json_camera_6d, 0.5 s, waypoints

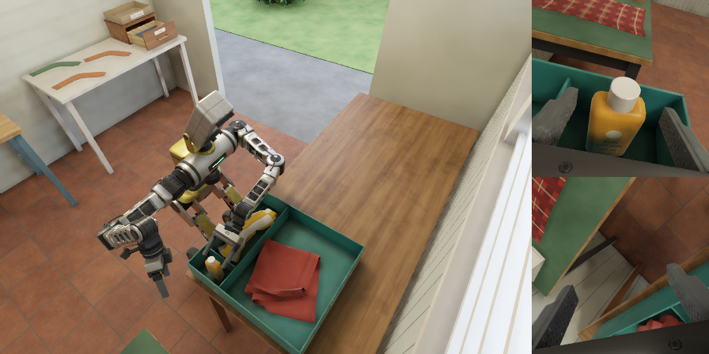R -320 338 976, 17 90 40, -25 -35 90, 92. L -194 310 1158, -51 84 -17, -81 -41 42, 84. Base. Camera 1180, -5 -67 -74
{"right": {"position": [-0.320, 0.338, 0.976], "rotation": [-0.952, 0.256, -0.166, -0.251, -0.348, 0.903], "gripper": 0.092}, "left": {"position": [-0.194, 0.310, 1.158], "rotation": [-0.284, -0.352, -0.892, -0.812, -0.406, 0.419], "gripper": 0.084}, "base": [0.000, 0.000, 0.000]}

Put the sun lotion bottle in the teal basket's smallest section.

{"right": {"position": [-0.320, 0.338, 0.976], "rotation": [-0.952, 0.256, -0.166, -0.251, -0.348, 0.903], "gripper": 0.092}, "left": {"position": [-0.148, 0.214, 1.148], "rotation": [-0.277, -0.349, -0.895, -0.823, -0.395, 0.409], "gripper": 0.084}, "base": [0.000, 0.000, 0.000]}
